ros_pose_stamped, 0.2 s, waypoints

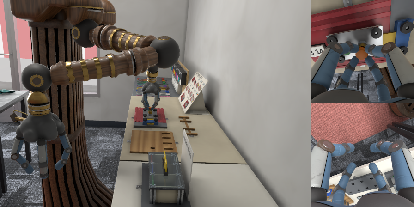R 48 -720 199, 0 0 -100, 94 34 0, 60, tips 0 -40 179, 40 0 179, 0 40 179, -40 0 179. L 403 273 93, 0 0 -100, 58 -82 0, 27, tips 0 22 179, 24 0 178, 0 -25 179, -23 0 179. Base. Camera 349 -1459 644, 5 96 -29, 100 -3 5
right_pose: {position: {x: 0.0479, y: -0.7204, z: 0.1986}, orientation: {x: 0.573, y: 0.820, z: 0.001, w: 0.000}}
right_gripper: {position: 0.0598}
right_thumb: {thumb_x: 0.0000, thumb_y: -0.0398, thumb_z: 0.1787}
right_index: {index_x: 0.0396, index_y: 0.0000, index_z: 0.1788}
right_middle: {middle_x: 0.0000, middle_y: 0.0396, middle_z: 0.1787}
right_ring: {ring_x: -0.0397, ring_y: 0.0000, ring_z: 0.1788}
left_pose: {position: {x: 0.4029, y: 0.2731, z: 0.0934}, orientation: {x: -0.953, y: -0.302, z: 0.002, w: 0.001}}
left_gripper: {position: 0.0275}
left_thumb: {thumb_x: 0.0000, thumb_y: 0.0218, thumb_z: 0.1789}
left_index: {index_x: 0.0240, index_y: -0.0002, index_z: 0.1784}
left_middle: {middle_x: 0.0000, middle_y: -0.0253, middle_z: 0.1792}
left_ring: {ring_x: -0.0231, ring_y: 0.0002, ring_z: 0.1787}
base: {forward: 0.0000, left: 0.0000, turn_left: 0.000}

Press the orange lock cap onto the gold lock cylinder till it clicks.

right_pose: {position: {x: 0.0475, y: -0.7203, z: 0.1986}, orientation: {x: 0.573, y: 0.820, z: 0.001, w: 0.000}}
right_gripper: {position: 0.0597}
right_thumb: {thumb_x: 0.0000, thumb_y: -0.0394, thumb_z: 0.1790}
right_index: {index_x: 0.0396, index_y: 0.0000, index_z: 0.1794}
right_middle: {middle_x: 0.0000, middle_y: 0.0396, middle_z: 0.1794}
right_ring: {ring_x: -0.0396, ring_y: 0.0000, ring_z: 0.1794}
left_pose: {position: {x: 0.4027, y: 0.2730, z: 0.0937}, orientation: {x: -0.953, y: -0.302, z: 0.001, w: 0.001}}
left_gripper: {position: 0.0128}
left_thumb: {thumb_x: 0.0000, thumb_y: 0.0138, thumb_z: 0.1749}
left_index: {index_x: 0.0129, index_y: -0.0004, index_z: 0.1731}
left_middle: {middle_x: 0.0000, middle_y: -0.0119, middle_z: 0.1727}
left_ring: {ring_x: -0.0120, ring_y: 0.0003, ring_z: 0.1733}
